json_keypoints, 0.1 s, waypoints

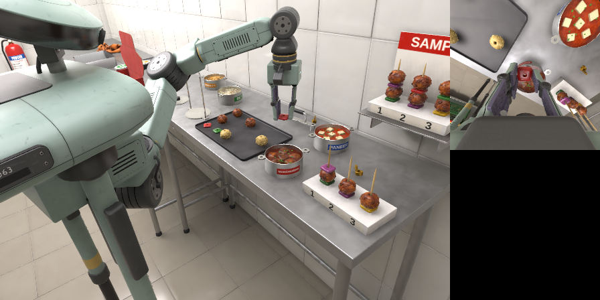R 663 -148 152, 0 1 -100, 32 -95 0, 28. Base. Camera -48 -569 536, 62 59 -52, 64 -76 -10
{"arm": {"points": [662.3, -148.7, 272.5, 655.0, -125.4, 152.6, 670.1, -170.5, 152.4]}, "base": [0.0, 0.0, 0.000]}

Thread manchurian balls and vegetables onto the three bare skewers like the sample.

{"arm": {"points": [624.1, -232.9, 288.2, 623.1, -210.3, 168.2, 624.9, -255.7, 168.3]}, "base": [0.0, -0.5, 0.000]}
